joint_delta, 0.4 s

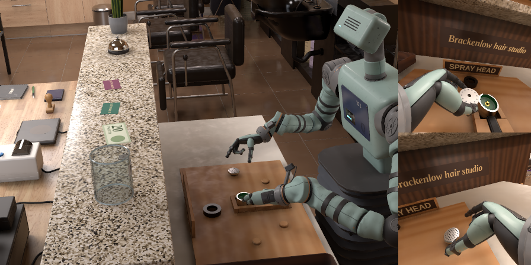R joints 0 33 -15 135 18 -65 117, 452 -198 844, 53 63 -57, 76 -65 0, 51, tips 13 -4 105, 13 82 105, 5 36 62. L joints 31 53 -39 122 37 -46 111, 494 94 860, 14 -80 -58, -99 -17 0, 24, tips 12 -13 104, 12 -61 105, 5 -38 54. Torso joints 201. Camera 950 1541 1853, -18 -88 -45, -98 21 -3

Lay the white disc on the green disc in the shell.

R514485483471478514498494t500504500i500495500m500500500 L513465492494490469510484t501492499i502507499m500500500
